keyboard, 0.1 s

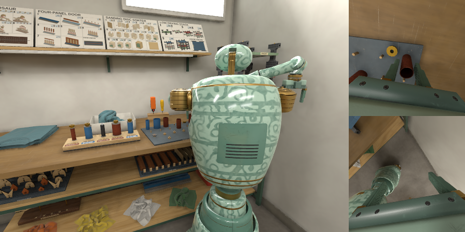R 704 178 1007, 0 100 0, 100 0 -7, 110. L 134 385 1397, 1 100 0, 95 0 33, 40. Base. Camera 445, 0 26 97, 100 1 0

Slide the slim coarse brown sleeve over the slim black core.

L> s1 x16
